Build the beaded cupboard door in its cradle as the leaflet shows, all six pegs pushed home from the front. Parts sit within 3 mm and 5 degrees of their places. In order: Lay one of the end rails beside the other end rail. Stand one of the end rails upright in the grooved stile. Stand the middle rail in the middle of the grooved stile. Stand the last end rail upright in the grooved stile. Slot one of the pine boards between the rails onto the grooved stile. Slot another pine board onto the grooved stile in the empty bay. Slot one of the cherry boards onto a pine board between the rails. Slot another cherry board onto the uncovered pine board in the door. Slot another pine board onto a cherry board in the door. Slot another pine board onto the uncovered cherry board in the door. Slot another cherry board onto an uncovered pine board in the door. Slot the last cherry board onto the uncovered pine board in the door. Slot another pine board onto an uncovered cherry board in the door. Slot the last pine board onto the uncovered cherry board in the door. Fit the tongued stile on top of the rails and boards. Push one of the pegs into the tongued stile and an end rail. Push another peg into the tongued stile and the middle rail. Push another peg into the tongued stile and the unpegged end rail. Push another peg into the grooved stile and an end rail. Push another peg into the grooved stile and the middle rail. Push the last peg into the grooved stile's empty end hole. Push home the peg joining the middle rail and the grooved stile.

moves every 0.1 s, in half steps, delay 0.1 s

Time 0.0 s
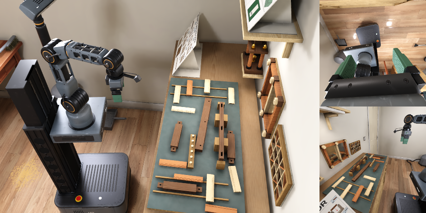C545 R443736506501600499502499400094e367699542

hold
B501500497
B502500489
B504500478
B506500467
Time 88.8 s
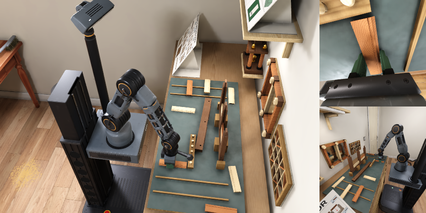C545 R503825466500600499486499401035e461705491

R503480501
R506460504497498495500
R510440508496496491500
R522422525492488484500
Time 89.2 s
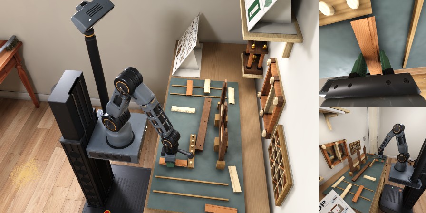C545 R504818467503600498487498401035e454702495

R537412542488482475500
R548410557489486466500
R557414566494492459500
R561422571504508452500
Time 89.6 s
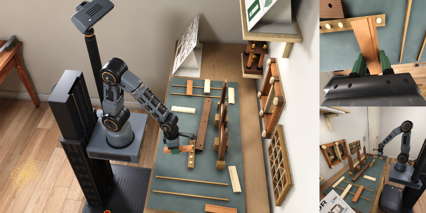C545 R513799477525596491496492400035e436699506

R564426572514524443500
R565428574524534438500
R566430576537538437500
R570428580547538439500
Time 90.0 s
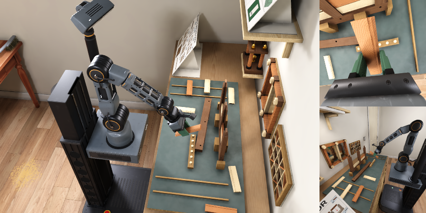C545 R525784491557582493480505402035e426699508

R573428583554538440500
R576426588562536443500
R577426590568532447500
R579428591571530450500
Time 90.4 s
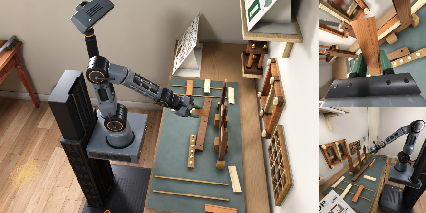C545 R543767511589546499468560427035e428699506

R583434590574528451500
R588446581571526454500
R590460571566524457500
R588486552552520465500
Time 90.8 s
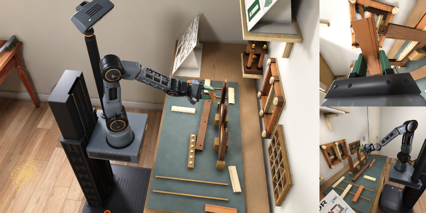C545 R559754528599516496483594469035e442699509

R579508534536516477500
R558516515519510489500
R534518502
R516512497502502499500
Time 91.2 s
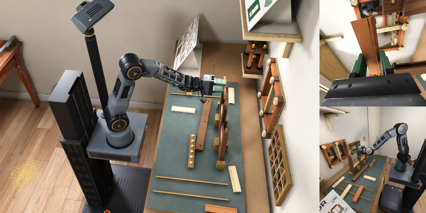C545 R576754536599500487500600499035e462705518

hold
R500502500500500500500
hold
hold
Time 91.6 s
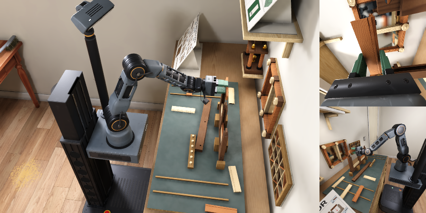C545 R577755536599500486500600499035e463706518

R500504500
R500508500
R501516502499500498500
R499524503
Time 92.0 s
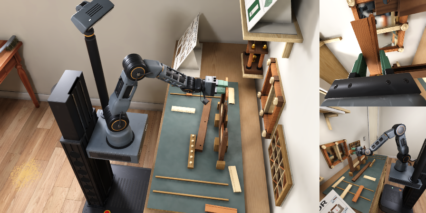C545 R577756536599500486500600499035e464706518

R498528501
R500528500
R500524500
R500520500
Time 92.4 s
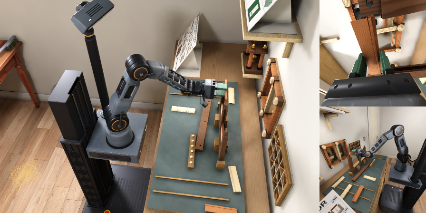C545 R577762536599499486501600499035e467708520

R500516500
R500512500
R499510498
R499506498
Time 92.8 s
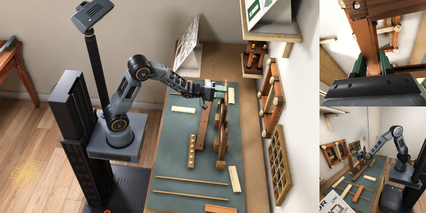C545 R577765537599499486501600499035e469709520

R500502500
hold
R500500500
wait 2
R500508500
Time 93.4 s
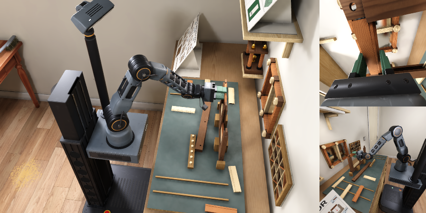C545 R577766536599499486501600499035e469709521

R500518500
R500534500
R500546500
R502554499
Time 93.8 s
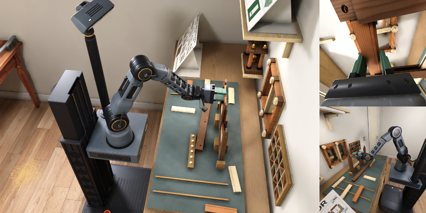C545 R577771536599499486501600499035e473712522

R502558499
R500560500
R500556500
R500548500
